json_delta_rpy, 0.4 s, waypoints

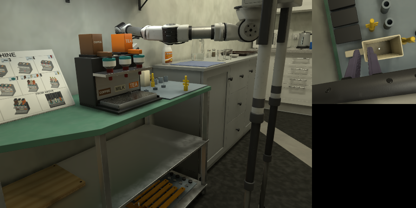R 914 76 962, 0 -45 -89, -100 -2 1, 15. Base. Camera -147 1172 1103, 61 -74 -27, -78 -63 -3

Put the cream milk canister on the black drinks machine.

{"arm": {"position": {"x": 4.7, "y": -7.3, "z": -59.3}, "rotation": {"roll": 1.2, "pitch": -0.1, "yaw": -2.0}}, "base": {"forward": -0.1, "left": 0.1, "turn_left": 0.0}}
